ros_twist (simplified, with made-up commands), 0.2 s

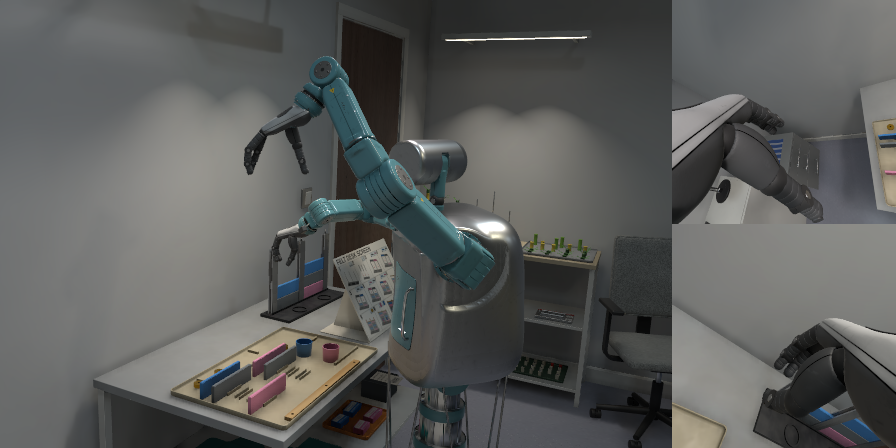R 420 -439 263, 15 -8 -99, 71 -68 16, 29, tips 15 25 124, 22 69 125, 4 69 125. L 478 184 624, 0 0 -100, -100 0 0, 96, tips 15 12 123, 21 -106 124, 4 -106 125. Base. Camera 550 1477 750, -15 -97 -18, -99 15 4

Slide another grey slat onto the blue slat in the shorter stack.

right_twist: {linear: {x: 0.043, y: 0.091, z: -0.037}, angular: {x: -0.02, y: 0.03, z: 0.18}}
right_gripper: {position: 0.029}
right_thumb: {thumb_x: 0.000, thumb_y: 0.000, thumb_z: 0.000}
right_index: {index_x: 0.000, index_y: 0.000, index_z: 0.000}
right_middle: {middle_x: 0.000, middle_y: 0.000, middle_z: 0.000}
left_twist: {linear: {x: 0.000, y: 0.000, z: 0.000}, angular: {x: 0.00, y: 0.00, z: 0.00}}
left_gripper: {position: 0.096}
left_thumb: {thumb_x: 0.000, thumb_y: 0.000, thumb_z: 0.000}
left_index: {index_x: 0.000, index_y: 0.000, index_z: 0.000}
left_middle: {middle_x: 0.000, middle_y: 0.000, middle_z: 0.000}
cmd_vel: {linear: {x: 0.000, y: 0.000}, angular: {z: 0.00}}
